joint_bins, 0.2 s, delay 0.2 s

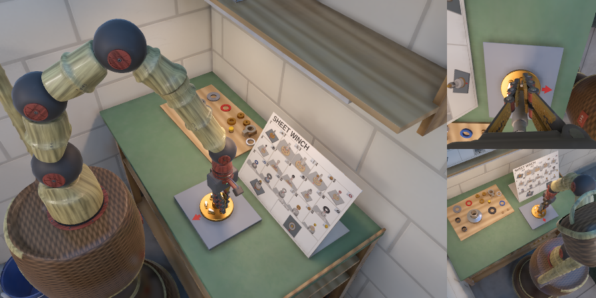R joints 19 9 42 103 1 26 -120, 463 -145 78, 0 0 -100, -98 -18 0, 6. Torso joints 229. Base. Camera 128 -777 1104, 33 61 -72, 88 -47 0

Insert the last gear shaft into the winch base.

128 129 129 127 128 127 128 1 128 128 128 128
